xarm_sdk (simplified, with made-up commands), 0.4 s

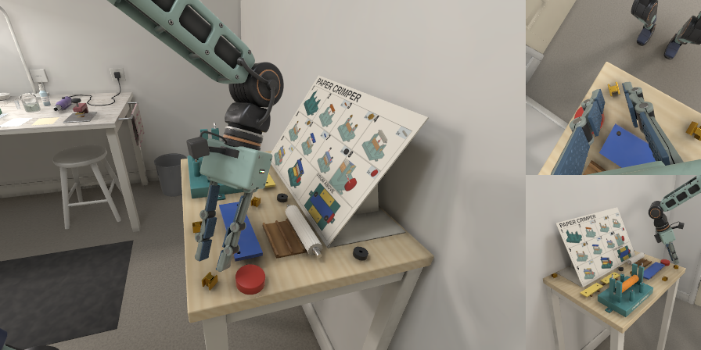R 560 10 62, -33 -32 -89, -70 72 0, 32. Base. Camera 536 -332 399, 25 84 -49, 96 -28 2
arm.set_servo_cartesian([559.7, 10.2, 62.0, 179.9, -27.1, -135.7])
arm.set_gripper_position(199)
base.move(0.0, 0.0, 0.0)

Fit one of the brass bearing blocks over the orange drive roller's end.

arm.set_servo_cartesian([555.6, 5.3, 43.2, 180.0, -27.1, -133.6])
base.move(0.1, 0.0, 0.0)
